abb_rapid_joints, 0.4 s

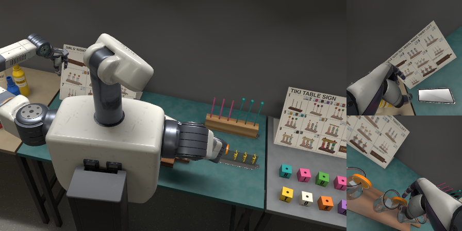R joints 37 21 -68 118 6 -106 79, 445 -36 192, 0 0 -100, 98 -20 0, 9, tips 15 29 124, 15 65 125, 6 43 71, -10 41 63, -21 39 57. L joints 89 65 -96 93 75 -48 25, 622 361 313, 0 0 -100, -99 17 0, 27, tips 15 -18 124, 15 -76 126, 7 -44 74, -10 -40 66, -21 -39 59. Torso joints 871. Base. Camera -561 -174 1281, 71 1 -71, 8 -99 7
T_ROB_R: MoveAbsJ [36.7,20.7,-67.6,118.5,5.9,-105.9,79.0], vmax, fine, tool0;
T_ROB_R: g_MoveTo 9.4;
T_ROB_R: Set_thumb [14.6,29.3,124.3];
T_ROB_R: Set_index [15.3,64.8,125.1];
T_ROB_R: Set_middle [6.2,42.6,70.8];
T_ROB_R: Set_ring [-10.0,40.9,63.0];
T_ROB_R: Set_little [-21.4,39.4,57.0];
T_ROB_L: MoveAbsJ [89.1,65.1,-96.0,92.9,74.8,-48.4,24.6], vmax, fine, tool0;
T_ROB_L: g_MoveTo 27.2;
T_ROB_L: Set_thumb [15.1,-17.6,124.0];
T_ROB_L: Set_index [15.1,-75.8,125.5];
T_ROB_L: Set_middle [6.7,-43.9,74.1];
T_ROB_L: Set_ring [-9.9,-40.3,66.1];
T_ROB_L: Set_little [-21.5,-39.2,59.2];
Set_torso [871.1];
Set_base [0.0,0.0,0.0];

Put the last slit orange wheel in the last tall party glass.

T_ROB_R: MoveAbsJ [38.2,29.3,-62.3,126.8,13.9,-102.4,70.5], vmax, fine, tool0;
T_ROB_R: g_MoveTo 9.5;
T_ROB_R: Set_thumb [14.7,29.1,124.4];
T_ROB_R: Set_index [15.2,64.5,125.0];
T_ROB_R: Set_middle [6.0,43.8,74.2];
T_ROB_R: Set_ring [-10.0,40.4,65.8];
T_ROB_R: Set_little [-21.5,39.5,59.7];
T_ROB_L: MoveAbsJ [89.2,65.1,-96.0,93.1,74.5,-48.6,25.0], vmax, fine, tool0;
T_ROB_L: g_MoveTo 26.9;
T_ROB_L: Set_thumb [15.2,-17.3,123.9];
T_ROB_L: Set_index [15.1,-76.4,125.6];
T_ROB_L: Set_middle [6.7,-43.8,73.4];
T_ROB_L: Set_ring [-9.9,-40.3,66.3];
T_ROB_L: Set_little [-21.3,-39.3,59.2];
